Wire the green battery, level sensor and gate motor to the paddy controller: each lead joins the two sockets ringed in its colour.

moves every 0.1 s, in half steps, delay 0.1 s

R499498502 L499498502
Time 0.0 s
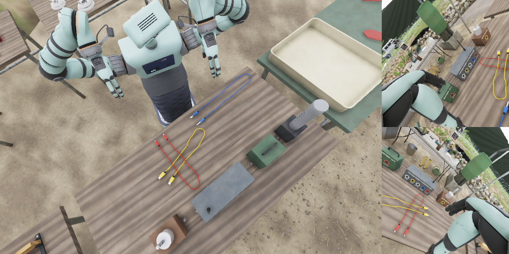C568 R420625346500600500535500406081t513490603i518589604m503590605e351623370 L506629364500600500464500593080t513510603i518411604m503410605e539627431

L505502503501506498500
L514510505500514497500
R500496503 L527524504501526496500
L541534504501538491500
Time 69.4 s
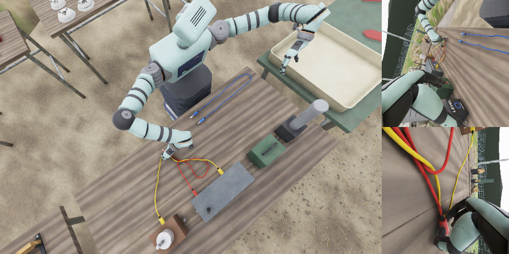C568 R440735307453582533443500418003t515527590i516549591m505537559e415653325 L601672391521594473579500561080t513510603i518411604m503410605e598667476

Rt500506498
R496496502
R489488509m500500498
R479482517
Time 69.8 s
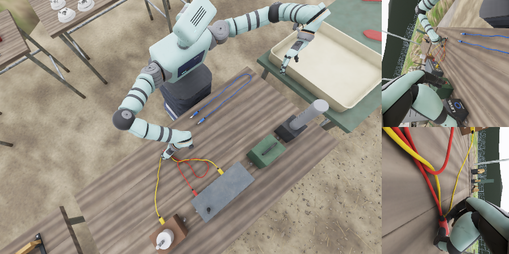C568 R440735307453582533443500418003t515527590i515549592m505537556e415653325 L601672391521594473579500561080t513510603i518411604m503410605e598667476

R464486526499500502500
R454494531m500501498
R451498534
R455498532e452514516
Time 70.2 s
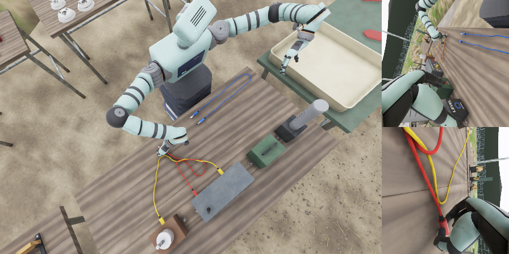C568 R433733312453582532443500418004t515527590i515549592m505537554e407652328 L601672391521594473579500561080t513510603i518411604m503410605e598667476

R468504521e467520509
R482510512t500505498i501495497e487516501
R493508507t500502499i500498499
Rt500499500i500501500
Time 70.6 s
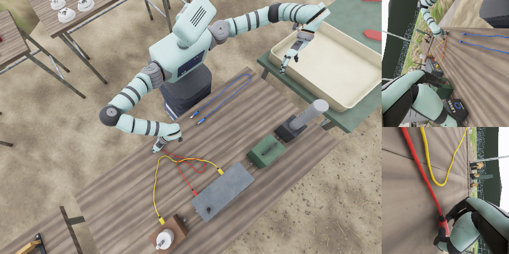C568 R426734316453582532443500418004t515527590i515549592m505538553e398656330 L601672391521594473579500561080t513510603i518411604m503410605e598667475

Rt500498500
Rt500498500i500502500
Rt500497500i500503500
Rt500494500i499508500m500500502
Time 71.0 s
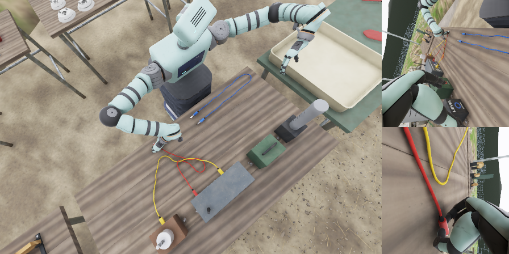C568 R426735317453582532443500418007t514525590i515550592m505538553e398656330 L601672391521594473579500561080t513510603i518411604m503410605e598667475

Rm500499505
Rt500498500m500498506
Rm500499506
R499496502t499499500i499503499m500500505
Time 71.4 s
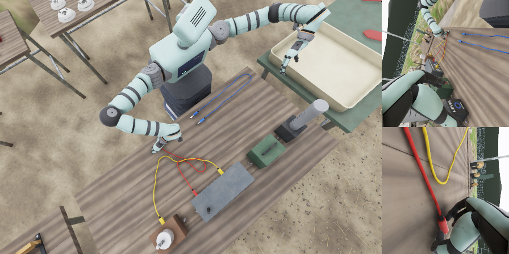C568 R426735317453582532443500418015t514519590i514557592m505537557e398656330 L601672391521594473579500561080t513510603i518411604m503410605e598667475

R499486502
R500474500
R509470494t500498500i500502500
R515472489
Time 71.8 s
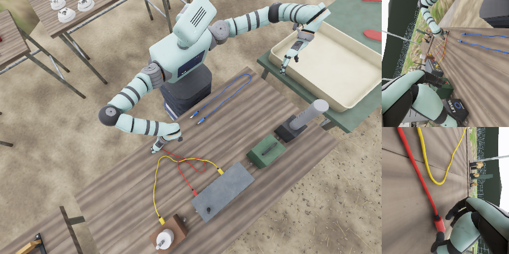C568 R426732316453582532443500418017t514519590i514560591m505537562e397655331 L601672391521594473579500561080t513510603i518411604m503410605e598667475

R515478489
R516484491
hold
hold
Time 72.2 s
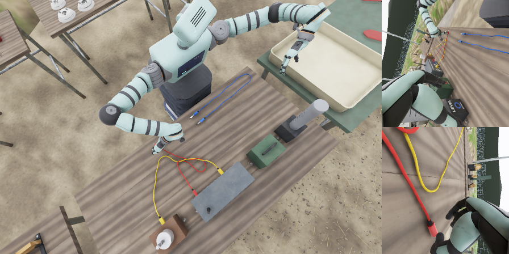C568 R430728314453582532443500418019t514517590i514561591m505537562e400653331 L601672391521594473579500561080t513510603i518411604m503410605e598667475

hold
R500506500500494500500t500503500i500498500
R503516500501490498500
R503522502501490498500t500502500
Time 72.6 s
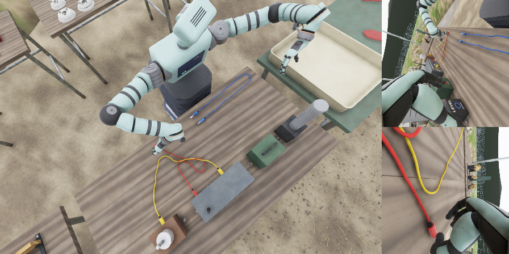C568 R430728314452582532445500417019t514518590i514561591m505537562e401653330 L601672391521594473579500561080t513510603i518411604m503410605e598667475

R502522501500492500500t501504500i501495500
R499520502
R499516502
R499506502t500501500i499500500
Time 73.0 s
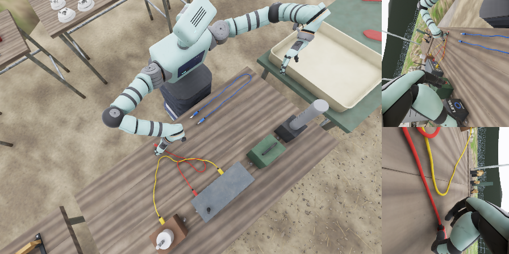C568 R431734313450582529449500414013t514522590i515557591m505537562e402655329 L601672391521594473579500561080t513510603i518411604m503410605e598667475

Ri500498499
Rt500499500i500499500
R499498502
Rt500503499i500497500m500500499
Rt500505500i500496501m500500501
